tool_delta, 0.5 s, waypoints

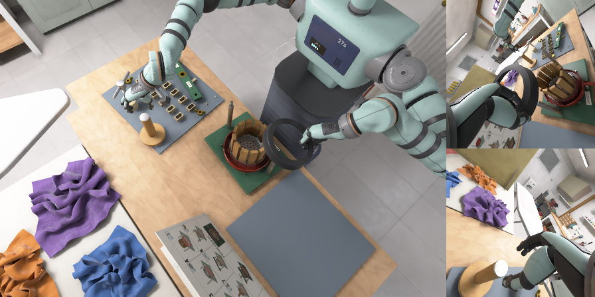R -239 746 460, 0 100 0, -99 0 -13, 50, tips 13 8 105, 20 70 106, 5 71 105. L 271 682 307, -6 99 -14, 100 6 -5, 0, tips 14 -33 104, 18 -42 100, 4 -42 98. Base. Camera 952, 3 92 40, 100 -4 0

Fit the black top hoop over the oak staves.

R500500500500500500501t500500500i500500500m500500500 L580428523500501512500t504467480i497515491m501511492 B500500500
